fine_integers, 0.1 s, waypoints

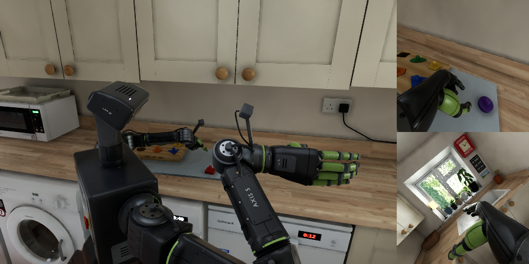R 404 -376 420, 99 1 -14, 3 -99 14, 96, tips 15 -12 123, 21 106 124, 4 106 125, -13 107 122, -28 104 102. L 580 412 92, 70 -6 -71, -9 -100 0, 20, tips 15 -22 124, 15 -71 125, 7 -43 74, -10 -40 66, -22 -39 59. Base. Camera -110 -678 665, 48 80 -35, 86 -52 0
40373,-37631,42008,23006,1659,20036,9600,1494,-1196,12309,2112,10564,12424,394,10618,12530,-1255,10668,12163,-2814,10436,10223,58002,41156,9168,28756,-1303,11822,1997,1503,-2240,12436,1508,-7126,12533,663,-4348,7381,-984,-3995,6604,-2153,-3949,5921,0,0,0

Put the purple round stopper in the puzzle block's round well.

40308,-37618,42018,22986,1665,20054,9600,1493,-1193,12310,2113,10562,12425,393,10616,12531,-1256,10666,12164,-2815,10434,10224,60961,38632,8073,28569,-1852,11827,1960,1468,-2247,12439,1493,-7120,12532,660,-4357,7402,-992,-4020,6562,-2131,-3946,5895,-9,4,1
